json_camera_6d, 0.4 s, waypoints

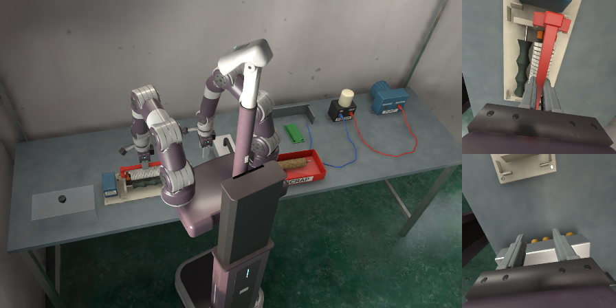R -124 -15 1888, -8 67 74, -27 -73 63, 55. L -392 50 1866, -7 66 75, -27 -74 62, 15. Base. Camera 2411, 7 -66 -75
{"right": {"position": [-0.124, -0.015, 1.888], "rotation": [-0.960, 0.150, -0.236, -0.269, -0.731, 0.627], "gripper": 0.055}, "left": {"position": [-0.392, 0.050, 1.866], "rotation": [-0.960, 0.160, -0.229, -0.271, -0.736, 0.620], "gripper": 0.015}, "base": [0.000, 0.000, 0.000]}

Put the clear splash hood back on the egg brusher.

{"right": {"position": [-0.124, -0.016, 1.888], "rotation": [-0.960, 0.151, -0.236, -0.269, -0.731, 0.627], "gripper": 0.055}, "left": {"position": [-0.394, 0.061, 1.879], "rotation": [-0.960, 0.160, -0.229, -0.271, -0.736, 0.620], "gripper": 0.000}, "base": [0.000, 0.000, 0.000]}
